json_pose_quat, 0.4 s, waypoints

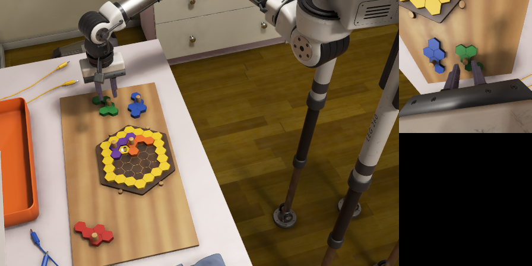R 746 -193 818, 1 -1 -100, 99 11 0, 28. Base. Camera 705 844 1766, -14 -66 -74, -98 21 0
{"arm": {"position": [0.746, -0.193, 0.818], "rotation": [0.004, 0.668, 0.744, -0.001], "gripper": 0.028}, "base": [0.000, 0.000, 0.000]}

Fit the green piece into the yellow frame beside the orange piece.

{"arm": {"position": [0.746, -0.192, 0.794]}}
